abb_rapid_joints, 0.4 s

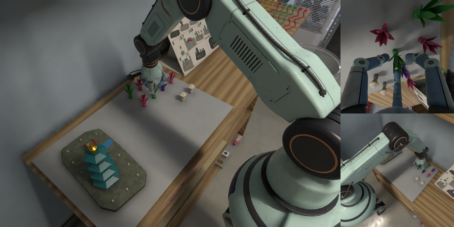R joints 14 56 80 -9 34 48, 592 -174 833, 8 -13 -99, 58 -80 15, 42, tips 0 -29 146, 25 15 147, -25 15 146. Torso joints 322. Base. Camera 73 374 1516, 40 -52 -75, -79 -61 0
MoveAbsJ [13.8,56.4,80.0,-9.0,33.6,47.7], vmax, fine, tool0;
g_MoveTo 41.9;
Set_thumb [0.0,-28.7,146.3];
Set_index [25.3,14.6,146.7];
Set_middle [-24.9,14.7,146.1];
Set_torso [321.6];
Set_base [0.0,0.0,0.0];

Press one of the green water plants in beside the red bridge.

MoveAbsJ [13.7,61.4,78.0,-9.8,30.6,48.7], vmax, fine, tool0;
g_MoveTo 30.9;
Set_thumb [0.0,-22.9,146.9];
Set_index [20.3,11.6,146.7];
Set_middle [-20.8,11.9,146.7];
